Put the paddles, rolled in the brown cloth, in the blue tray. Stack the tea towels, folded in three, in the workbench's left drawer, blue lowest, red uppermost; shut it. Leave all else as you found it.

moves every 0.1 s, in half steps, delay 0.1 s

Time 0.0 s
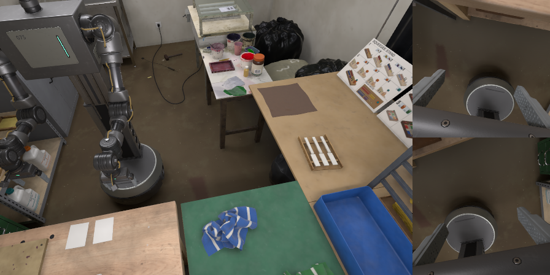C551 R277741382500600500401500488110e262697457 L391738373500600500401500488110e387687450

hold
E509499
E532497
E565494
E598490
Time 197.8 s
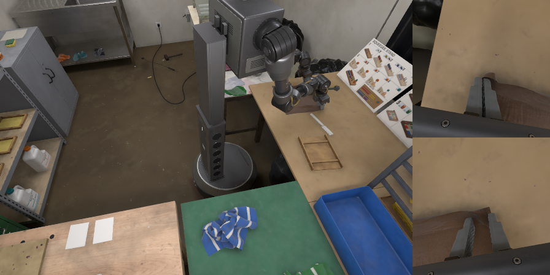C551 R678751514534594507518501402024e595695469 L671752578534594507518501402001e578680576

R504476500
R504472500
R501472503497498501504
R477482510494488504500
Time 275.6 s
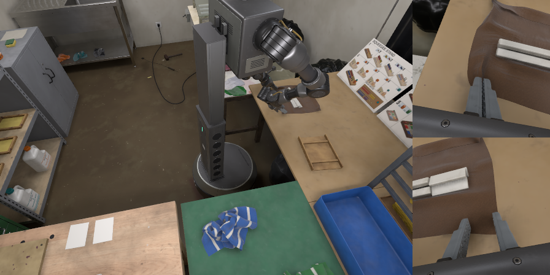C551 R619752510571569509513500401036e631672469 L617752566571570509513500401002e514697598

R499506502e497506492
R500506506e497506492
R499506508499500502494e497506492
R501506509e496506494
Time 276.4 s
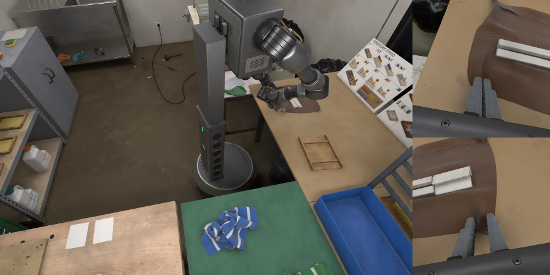C551 R619752512572569509512500401013e630674467 L617752566571570509513500401002e514697598

R499506508501500503496
R500506511501498503500
R501506509499498502497
hold
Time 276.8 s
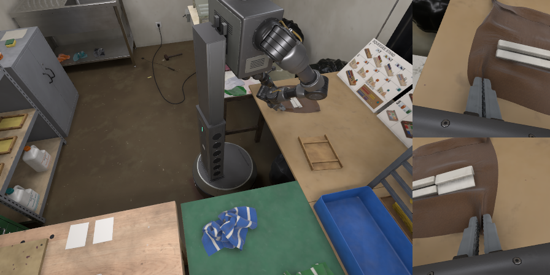C551 R618752514572569509512500401004e630674467 L617752566571570509513500401002e514697598

R501506503501500503497
hold
R500506500
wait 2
R502498501 L500496500
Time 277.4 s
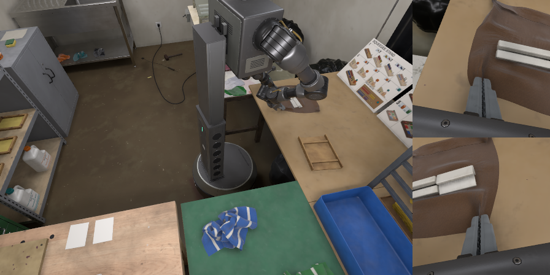C551 R618752514572569509512501401002e630674467 L617752566571570509513500401002e514697598

R504488501e508496486 L501486498
R510476502499500508500e512496464 L506474500500500506500
R516470502497500514500e513498440 L513468501499500514500
R518468503497500518500 L514468501497500518500
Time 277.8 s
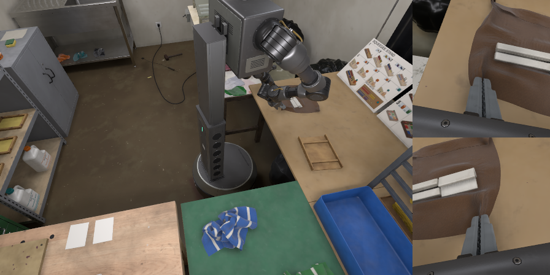C551 R619749514570571509512500401002e631674463 L617749566570571509512500401002e515697598

R518470503499498519500 L513468501497500518500
R514478501500498511500 L508478501499500513500
L504492500500500506500
R501498503500500500500
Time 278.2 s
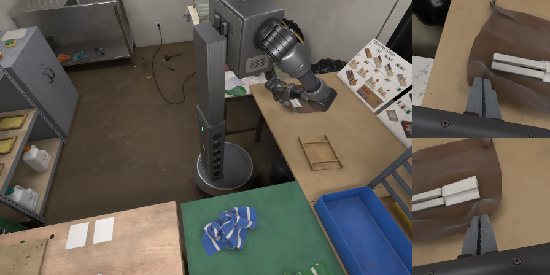C551 R623743515560579508513500401002e631675449 L620743566560579508512501401002e520697599

L499500502
hold
hold
hold
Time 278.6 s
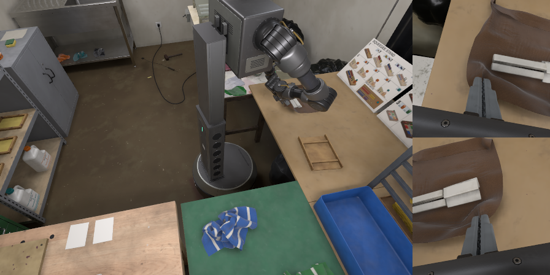C551 R623743515560579508513500401002e631675449 L620743566560580508512500401002e520697599

hold
hold
hold
hold
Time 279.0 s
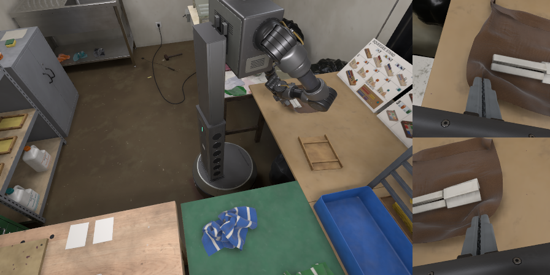C551 R623743515560579508513500401002e631675449 L620743566560580508512500401002e520697599

hold
hold
hold
hold
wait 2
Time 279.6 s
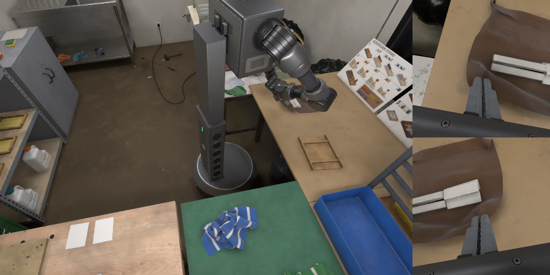C551 R623743515560579508513500401002e631675449 L620743566560580508512500401002e520697599

hold
Le508496514
Le527484545
Le548470570
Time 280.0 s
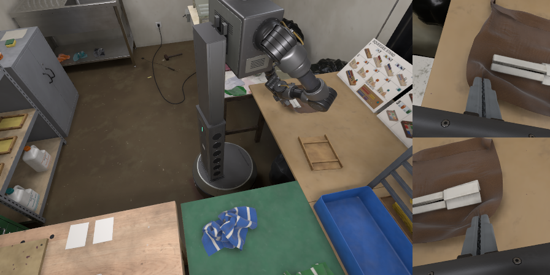C551 R623743515560579508513500401002e631675449 L620743566560580508513500401002e521697600

L500500500e556462576
R500502500 Le559460568
Le560458560
Le561454552
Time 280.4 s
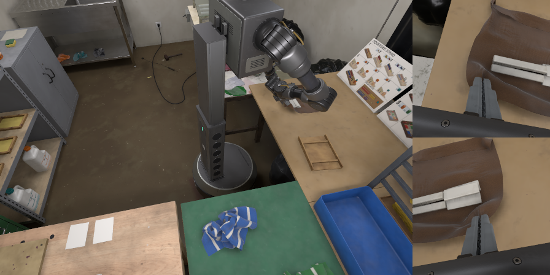C551 R623743515560579508513500401002e631675449 L620743566560579508513501401002e537687618

Le562452544
Le563452537
Le564452529
Le564452523
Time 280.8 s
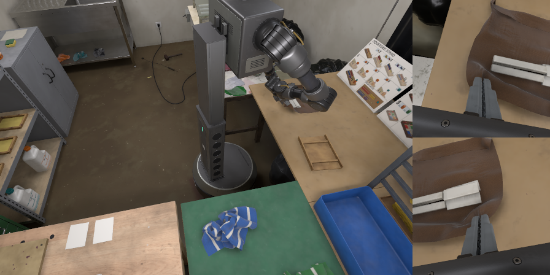C551 R623743515560579508513500401002e631675449 L620743566560579508513501401002e548679625

Le565452515
Le564452508
L499500497e565450499
Le567450494
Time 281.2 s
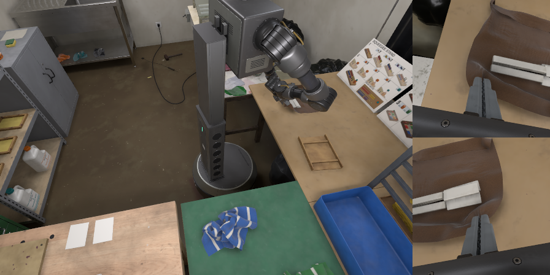C551 R623743515560579508513500401002e631675449 L620743566560579508512500401002e566665628

Le567450488
Le564452480
Le565452472
L498502499e566452463
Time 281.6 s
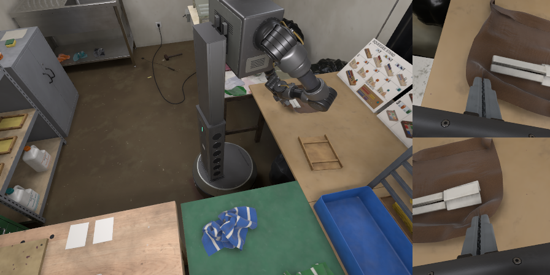C551 R623743515560579508513500401002e631675449 L620743566560579508512500401002e578656626

Le564452456
Le557456454
hold
Re495506491 Le508494490
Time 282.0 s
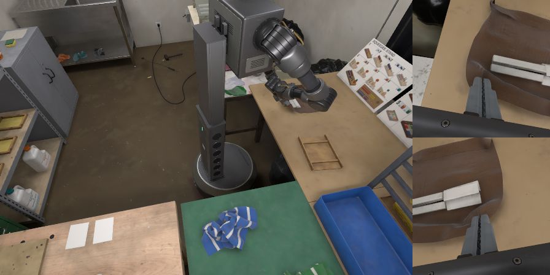C551 R623743515560579508513500401002e631675449 L620743566560580508512501401002e593644615

R499498502499500502500 L499500502499500502500
R506494507499500514500 L507498498499500513500
R517492507498500527500 L514498497497500525500
R525490501497500529500 L515498500497500531500
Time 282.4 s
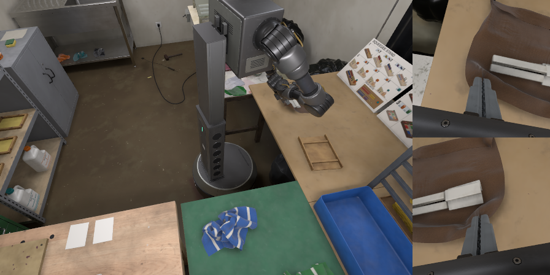C551 R624742516554584507512500401002e626679444 L621743566555583507512501401002e592645616

R528488500497500529500 L515496500497500531500
R526492499497500529500 L515498500497500529500e520478486
R524498499496500526500 L514500501496500526500e523476481
R525500501495500524500 L517498500496500526500
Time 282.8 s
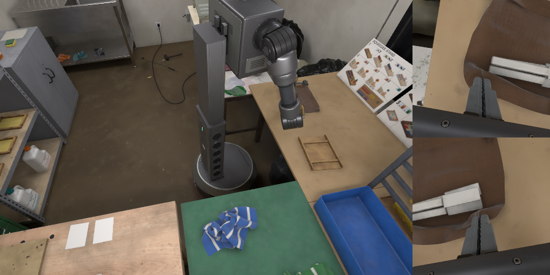C551 R630740515533594505512501401002e597695437 L624742566535593505512500401002e593643617

R525500503494500526500 L518498498497500525500
R523500502496500526500 L518498498499500525500
R519498501496500526500 L518498498498500527500
R518500503496500526500 L516500498497500525500
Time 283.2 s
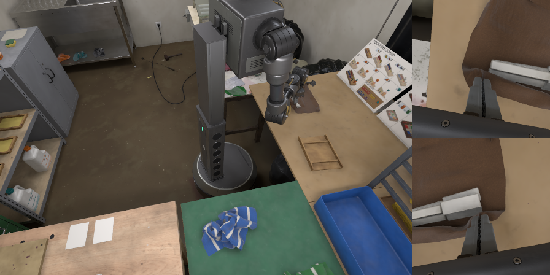C551 R635741516514599502512501401002e583700451 L628742566517599503512501401002e597639612

R518504503496500526500 L513504499498500523500
R517506505497500525500 L513504501498500523500
R517506505497500525500 L513504499498500523500
R516506502497500525500 L514504497498500523500
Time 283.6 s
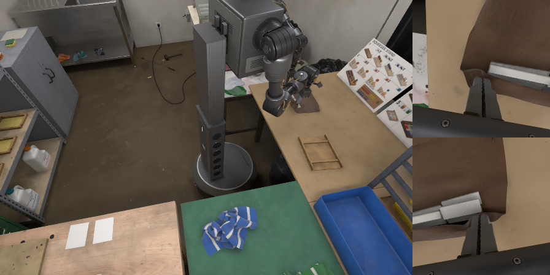C551 R639742517491600500512501401002e585697468 L631743566497600500512501401002e601638603

R517506500497500525500 L512504496498500523500
R516508502498500523500 L511506498498500523500
R518510503495500524500 L513508499498500523500
R516512502496500522500 L513508501498500521500
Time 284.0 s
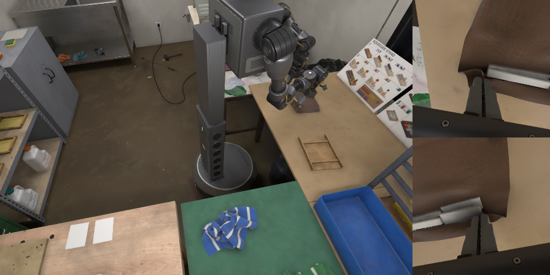C551 R643744517473596497512500401002e592693477 L634744565479598498512500401002e605640590

R516512502498500523500 L506512500499498523500e505522384
R512508503498500516500 L510506497500498517500e496526389
R506502500499500508500 Le495516436
hold
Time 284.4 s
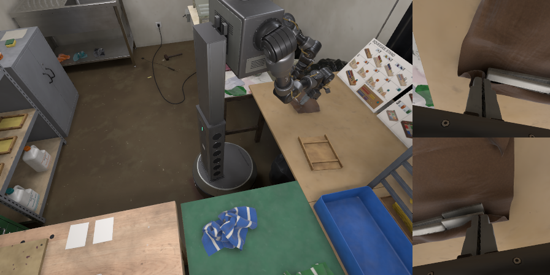C551 R646746517461592496512500401002e599689481 L636745564468595497512501401002e605645570

L499500502
hold
L500500500498500499500
L501500498
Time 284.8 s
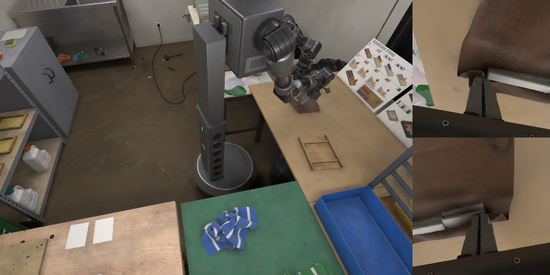C551 R645746517462592496512500401002e599689481 L636745565468595496512500401002e605645570

hold
hold
hold
L497500501
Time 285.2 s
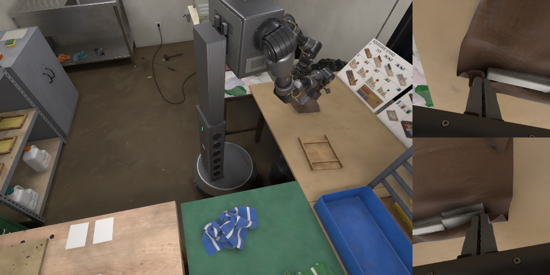C551 R645746517462592496512500401002e599689481 L636745565468595496512500401002e605644570

hold
hold
hold
hold
R504500500 L504500501501500496500
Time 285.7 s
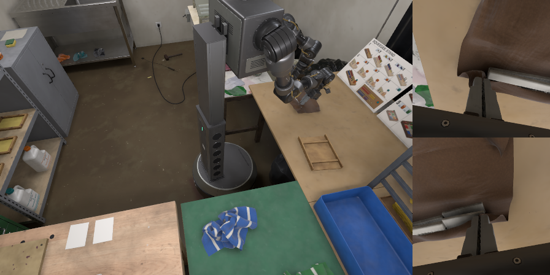C551 R645746517462592496512500401002e599689481 L636745565468595496512500401002e605644571

R508498501 L512498503501500492500
R513498501 L516498504501500492500
R513498501 L515498506500500494500
R513498501 L516498504501500492500
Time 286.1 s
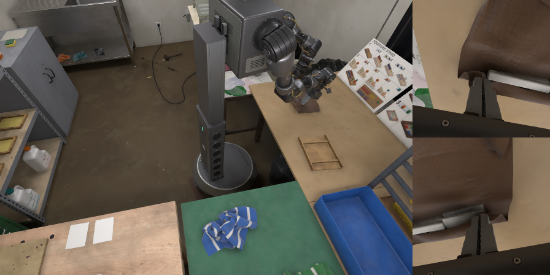C551 R647745517461592496512500401002e601688482 L638745565472596497512500401002e606643574

R513498501 L516496504501500492500
R513498501 L514496503501500492500
R511498500 L514496503501500492500
R509500499501500498500 L512498503500500494500
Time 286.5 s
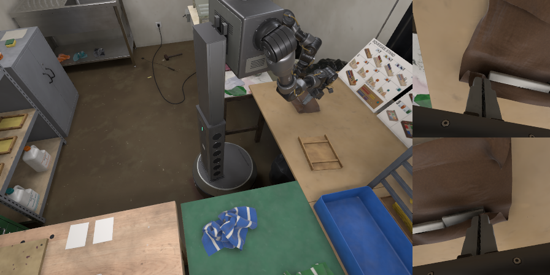C551 R650745517461592496512500401002e603687482 L641744566478598498512500401002e606642577

R508500501 L510500502500500494500
R508500501501500498500 L510502502500500494500
R506500500 L510502502500500494500
R506500500499500497500 L507502503500500494500
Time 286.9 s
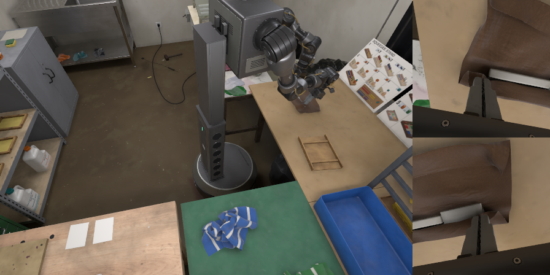C551 R652745518462593496512501401002e605686483 L644744567483598498512500401002e606641580

R508502501500500496500 L508500501500500494500
R508502501 L510500502500500494500
R507500498501500498500 L510502502500500494500
R507500498501500498500 L510502502502500494500
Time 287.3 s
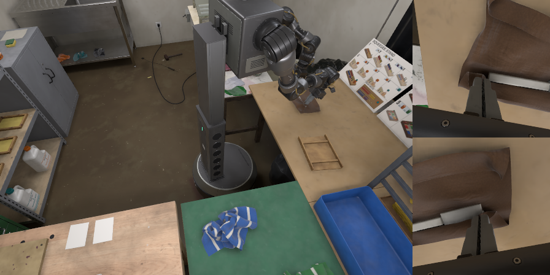C551 R654745518465593496512500401002e606686483 L646745567488599499512500401002e606640583

R506502500501500498500 L508500501502500494500
R506502500501500498500 L508500501500500494500
R506500500 L507500503500500496500
R504500501 L506500502
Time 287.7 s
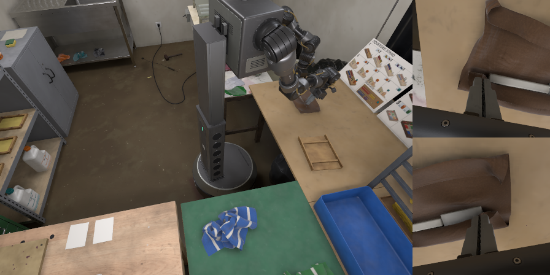C551 R655746517466594496512501401002e606686483 L648745567492600499512500401002e606640585

L502500501501500498500
hold
hold
hold
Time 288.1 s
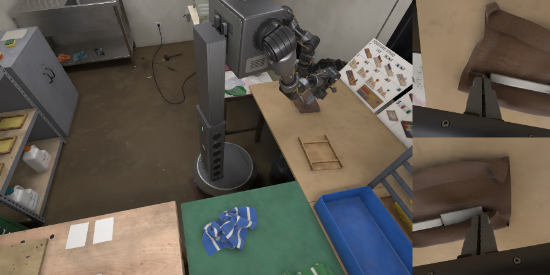C551 R655746518466594496512501401002e606685483 L648745568493600500512501401002e606640585

hold
hold
hold
hold
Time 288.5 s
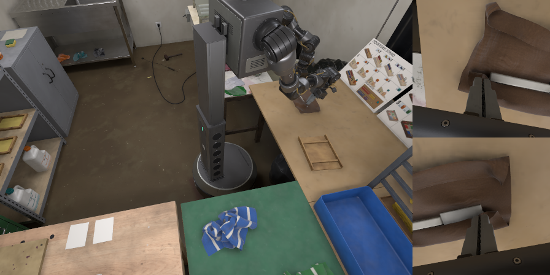C551 R655746518466594496512501401002e606685483 L648745568493600500512500401002e606640585

hold
hold
hold
hold
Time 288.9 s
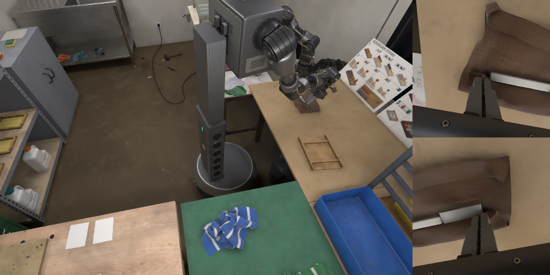C551 R655746518466594496512501401002e606685483 L648745568493600500512500401002e606640585

R500502500500500496500 L500506500501500498500
R503506499500500494500 L502510501500500496500
R503508499500500494500 L502510501500500496500
R502506501500500494510 L502510501500500496510
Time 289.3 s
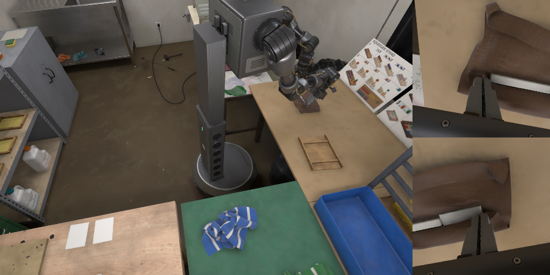C551 R656747517469595497512500401002e606686482 L649746568495600500512500401002e605641586

R502504501501500496508 L502508501501500496508
R501502496501500498518 L501502503501500498518
R501500496 L501500503
R501500496500500500516 L500500504500500500516
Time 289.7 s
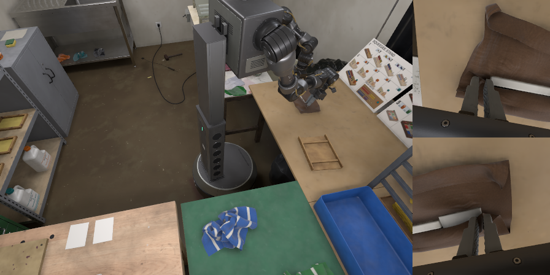C551 R656747517471596497512500401019e605687481 L649747568497600500512500401020e605642587

R503498497 L500498504
R503498497500500500506 L500496504500500500506
R503496499 L503496503
R501496498501500498500 L503496503
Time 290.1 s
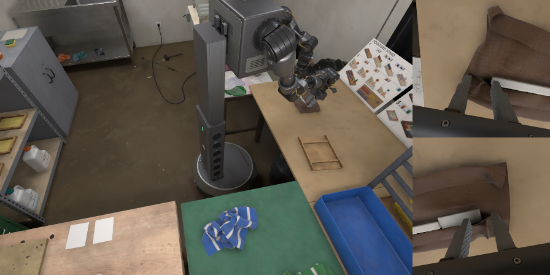C551 R657747517471596497512501401032e605687481 L649747569497600500512500401031e605641587

R503492499502500490500 L506488502500500494500
R503486499502500479500 L507478503503500486500
R500484500502500473500 L507472503502500484500
R498484499504500474500 L507472503502500484500
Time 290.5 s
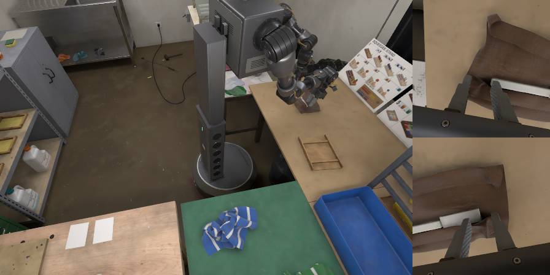C551 R657744516484599498512500401032e600691477 L651743570505600501512501401031e605638594

R500484500504500474500 L509474504501500486500
R502484501503498475508 L511476504501500486500
R499490508502484484500 L516486504501500486500
R494498515500472489514 L519496507501500487500
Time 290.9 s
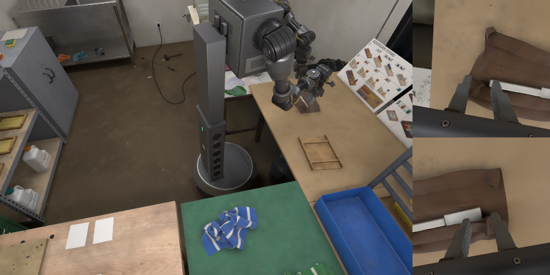C551 R657741517500600500514500401039e596694471 L653738570515599503512501401031e604635600

R492500520497466492500 L520502510500500489500
R490500520496464494508 L517504511500500489500
R491500518498466493500 L518502509502500490500
R492500516498466493508 L519502507503500488500
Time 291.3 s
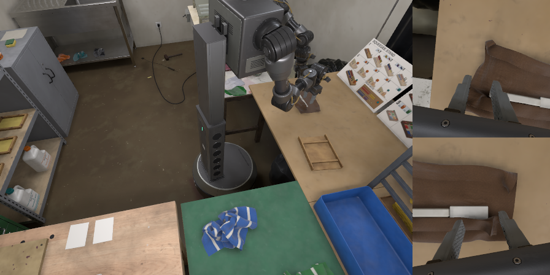C551 R655741521507600499542496409054e595695469 L657739573524597503512500401031e603636603

R493500517498464493500 L521502506501500487500
R493500519498466493507 L520502508500500489500
R490500520497466492500 L520502510502500490500
R490500520496466494503 L520502510503500488500
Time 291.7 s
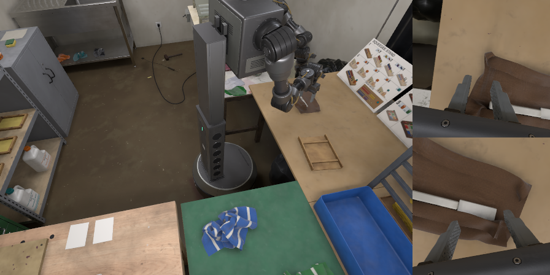C551 R654741525512599500561493421069e594695469 L661739574531595504512500401031e602637604

R491500518496466499500 L520502510503500488500
R491502518497466503503 L518502509502500490500
R491504518495466502500 L510500506500500494500
R490502520495466502503
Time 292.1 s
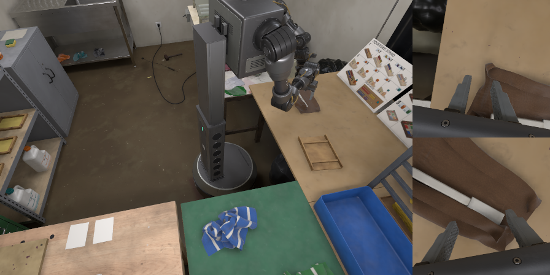C551 R652742529513599500581489443075e595694471 L665740576538592505512501401031e601638605

R490502520494466504500
R491502518494468504503
R489504517494468504500
R489504517494466504503
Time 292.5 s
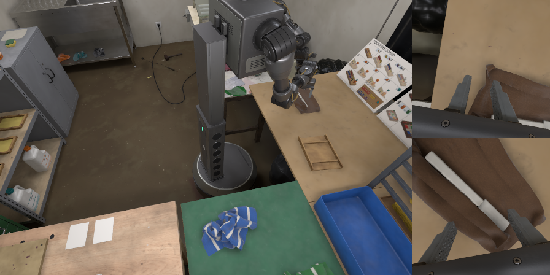C551 R650743533510599498592490462081e595693474 L665740576538592505512501401031e601638605

R490502520494466504500
R490502520495466502500 L500500500
R491502518495466502500
R491502518494468504506
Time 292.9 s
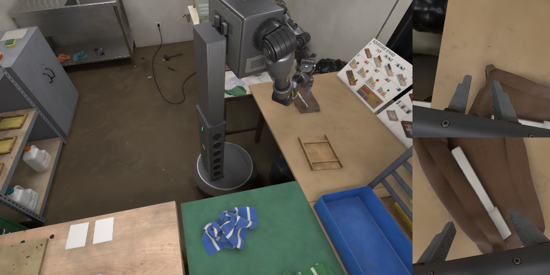C551 R648743537509600496599491488084e596692477 L666740576538592505512501401031e601638605

R491502518494468504500
R492502516495470502500
R494502510497480501500
hold
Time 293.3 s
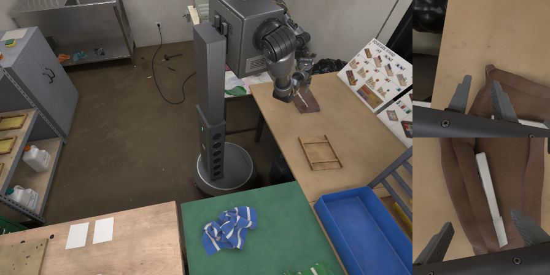C551 R646744541508600494599493512090e598690481 L666740576538592505512501401031e601638605

hold
hold
R500512500499500504500
R499524502498500506497
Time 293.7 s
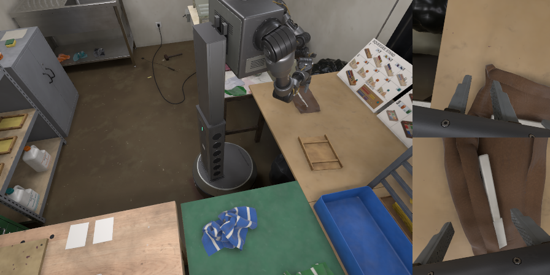C551 R646745541507600494599494513090e598690482 L665740576538592505512501401031e601638605

R499528502
R499526502500500504500
R500520500
R501514503
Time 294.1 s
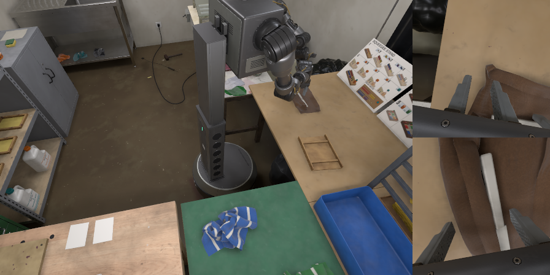C551 R646750541503600493599498513087e599689483 L666740576538592505512501401031e601638605

R500512500
R500512500500500500497
hold
R498502499500500500497
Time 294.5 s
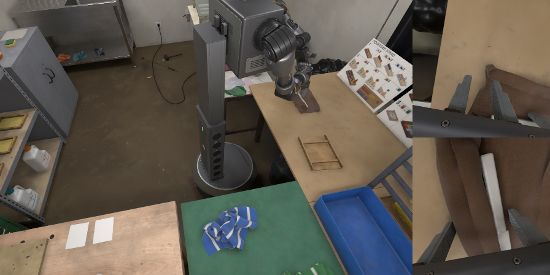C551 R646753541503600493599498513084e600688483 L665740576538592505512501401031e601638605

hold
R496500499500500500497
R494500500
R494500500500500500497
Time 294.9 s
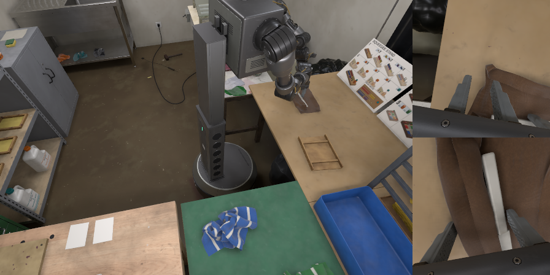C551 R645753541503600493599498513078e600688483 L666740576538592505512501401031e601638605

R496500500
R496500499500500500497
R494500498
R494500498500500500497
